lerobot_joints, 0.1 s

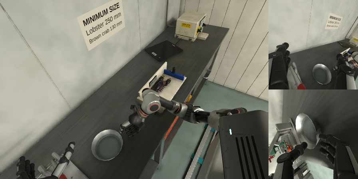R joints 32 25 -22 117 -122 87 -14, 523 -64 96, 36 63 -69, -34 -60 -73, 32, tips 0 -26 145, 23 24 146, 0 24 146, -23 24 146. L joints 46 49 -2 122 -105 69 -76, 554 235 389, 78 -59 -20, -58 -81 11, 126, tips 0 76 145, 23 -74 147, 0 -74 147, -23 -74 147. Torso joints 681. Base. Camera 196 188 864, 45 -51 -73, -81 -58 -9
{"right_j1.pos": 31.6, "right_j2.pos": 24.6, "right_j3.pos": -21.7, "right_j4.pos": 116.8, "right_j5.pos": -121.8, "right_j6.pos": 87.0, "right_j7.pos": -14.2, "right_grip.pos": 26, "right_thumb_x.pos": 0.0, "right_thumb_y.pos": -25.7, "right_thumb_z.pos": 144.8, "right_index_x.pos": 23.0, "right_index_y.pos": 24.3, "right_index_z.pos": 146.4, "right_middle_x.pos": 0.0, "right_middle_y.pos": 24.3, "right_middle_z.pos": 146.4, "right_ring_x.pos": -23.0, "right_ring_y.pos": 24.3, "right_ring_z.pos": 146.4, "left_j1.pos": 45.7, "left_j2.pos": 49.3, "left_j3.pos": -2.3, "left_j4.pos": 121.7, "left_j5.pos": -104.8, "left_j6.pos": 68.6, "left_j7.pos": -76.3, "left_grip.pos": 100, "left_thumb_x.pos": 0.0, "left_thumb_y.pos": 75.8, "left_thumb_z.pos": 144.9, "left_index_x.pos": 23.0, "left_index_y.pos": -74.1, "left_index_z.pos": 146.5, "left_middle_x.pos": 0.0, "left_middle_y.pos": -74.1, "left_middle_z.pos": 146.5, "left_ring_x.pos": -23.0, "left_ring_y.pos": -74.1, "left_ring_z.pos": 146.5, "t1.pos": 681.1, "forward.pos": 0.0, "left.pos": 0.0, "turn_left.pos": 0.0}

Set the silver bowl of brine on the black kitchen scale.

{"right_j1.pos": 31.1, "right_j2.pos": 24.4, "right_j3.pos": -22.1, "right_j4.pos": 116.1, "right_j5.pos": -122.3, "right_j6.pos": 86.2, "right_j7.pos": -14.8, "right_grip.pos": 19, "right_thumb_x.pos": 0.0, "right_thumb_y.pos": -20.7, "right_thumb_z.pos": 144.8, "right_index_x.pos": 23.0, "right_index_y.pos": 20.3, "right_index_z.pos": 146.4, "right_middle_x.pos": 0.0, "right_middle_y.pos": 20.3, "right_middle_z.pos": 146.4, "right_ring_x.pos": -23.0, "right_ring_y.pos": 20.3, "right_ring_z.pos": 146.4, "left_j1.pos": 45.8, "left_j2.pos": 49.3, "left_j3.pos": -2.3, "left_j4.pos": 121.7, "left_j5.pos": -104.8, "left_j6.pos": 68.6, "left_j7.pos": -76.3, "left_grip.pos": 100, "left_thumb_x.pos": 0.0, "left_thumb_y.pos": 75.8, "left_thumb_z.pos": 144.9, "left_index_x.pos": 23.0, "left_index_y.pos": -74.1, "left_index_z.pos": 146.5, "left_middle_x.pos": 0.0, "left_middle_y.pos": -74.1, "left_middle_z.pos": 146.5, "left_ring_x.pos": -23.0, "left_ring_y.pos": -74.1, "left_ring_z.pos": 146.5, "t1.pos": 681.0, "forward.pos": 0.0, "left.pos": 0.0, "turn_left.pos": 0.0}
